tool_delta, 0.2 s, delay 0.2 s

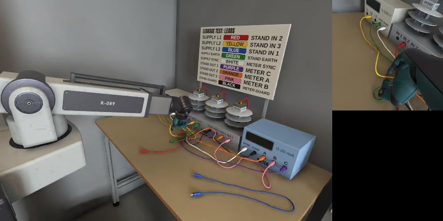R 47 483 907, -35 93 10, 42 6 90, 2, tips 18 32 104, 18 63 105, 6 36 86, -8 31 78, -18 32 70. Base. Camera 557, 0 38 92, 100 -1 0

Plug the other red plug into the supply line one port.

R497468502510500475499i500500500m500500500r500500499l500501501 B500500500
